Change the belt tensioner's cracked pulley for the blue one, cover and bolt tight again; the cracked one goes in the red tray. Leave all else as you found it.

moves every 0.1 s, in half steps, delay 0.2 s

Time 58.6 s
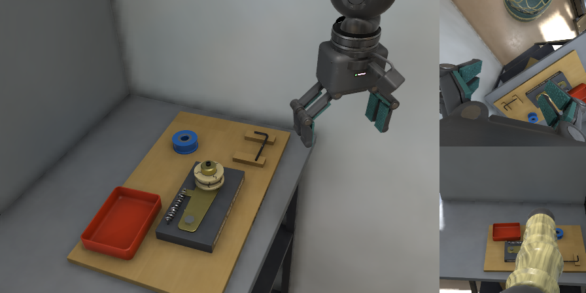C540 R542609386501600500403501475112e638498335

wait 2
R497502500500504500500
R493502505500508500500
R489504506500514500500e488504505
R486506509500520500500e484506509
R482506514500524500500e478506510
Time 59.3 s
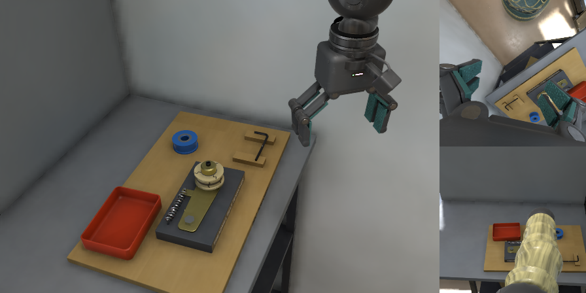C540 R541609387501600500402501479112e636498335

R475508515500530500500e472508510
R473510516500534500500e467510510
R470512519500538500500e464510510
R467514519500542500500e461512513
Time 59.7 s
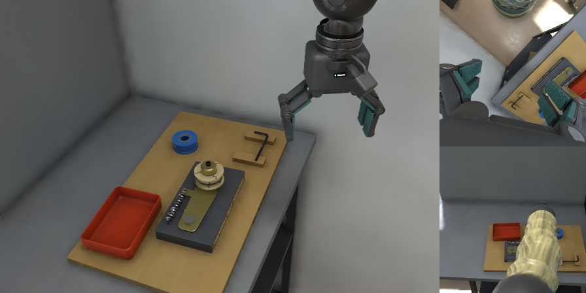C540 R537611390501600500400501500112e632500337

R463516520501546499500e455514514
R462518522501550499500e454514512
R459520522500552500500e451516512
R457520521500552500500e451518512
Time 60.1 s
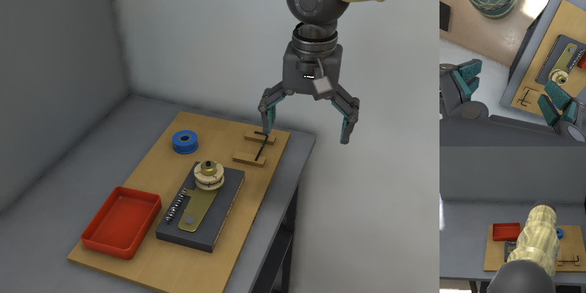C540 R530614394502600500405502532112e623502340

R456522519501554499500e451520512
R451522518503554500500e450520511
R451522518501554501500e451520510
R451522515501554501500e449522508
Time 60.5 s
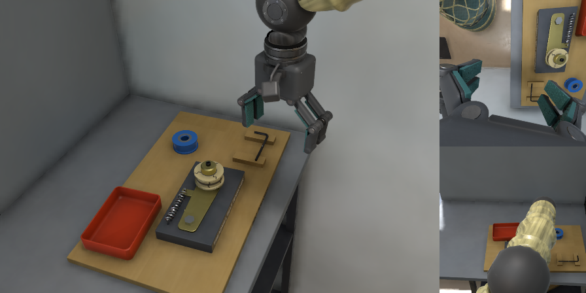C540 R520619399502600499426502567112e612506343

R453524514501554501500e452524508
R454524512501552501500e452524508
R454522512501550501500e454524507
R455522511501546501500e456524507
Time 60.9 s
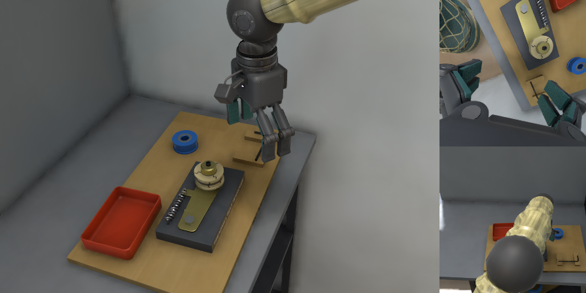C540 R510624402502600499459501591112e601511345

R458522508501544501500e459522504
R461520505501540501500e463520502
R465518503501536501500e468520503
R468516503501532501500e472518501
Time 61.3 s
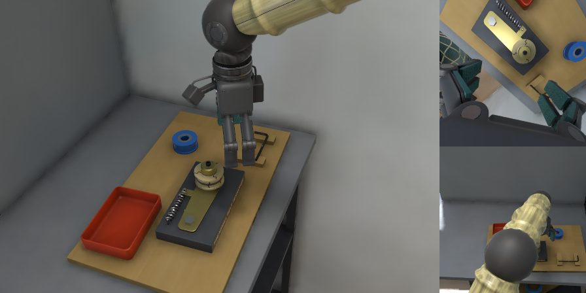C540 R500628405501600500493500600112e591517346

R472512501501528501500e475514501
R476512500500524500500e480512501
R482510500500518500500e483510501
R487508499501512501500e490508499
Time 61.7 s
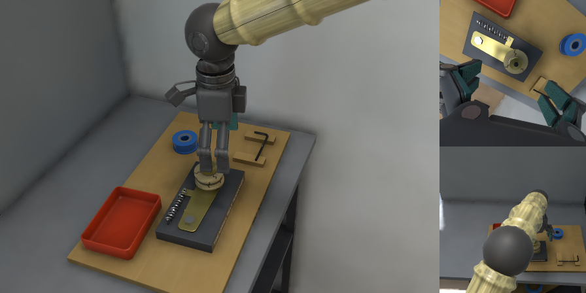C540 R494632405501600500514500599112e585521346

R493502502501508501500
hold
hold
R499500499
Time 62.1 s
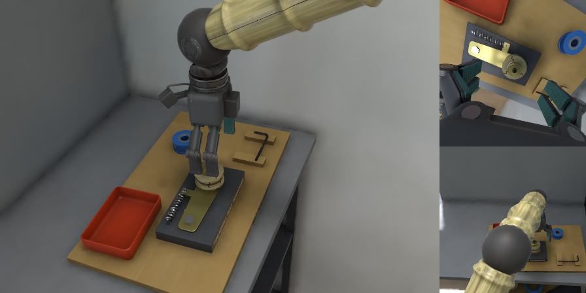C540 R491633405501600501525499597112e582523346

hold
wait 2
R500504500500500500460
R503506500500500500460
R503510500500500500460
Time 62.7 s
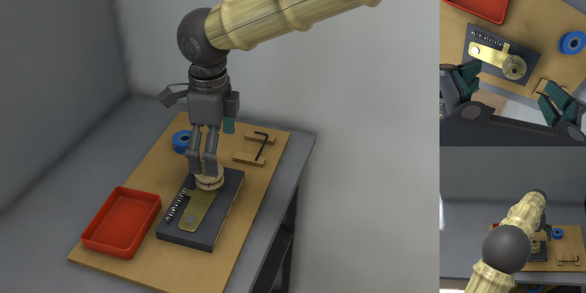C540 R491633405500600501525499597112e582523346

R501512499500500500460
R501514499500500500460
R500512500500500500462
R500510500
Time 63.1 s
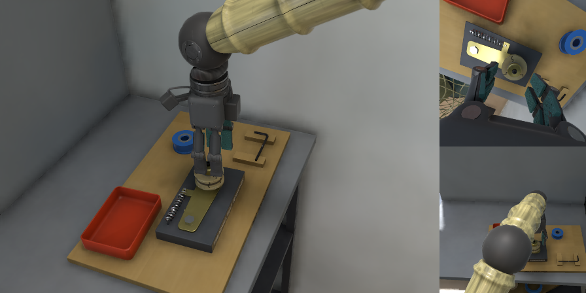C540 R491635405500600501525499597057e581523347

R500508500
hold
hold
hold
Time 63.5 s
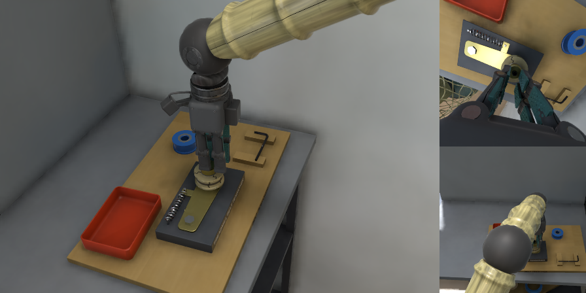C540 R491638405500600500525499597019e581524347

R500500497500500500481
hold
R500500500
hold
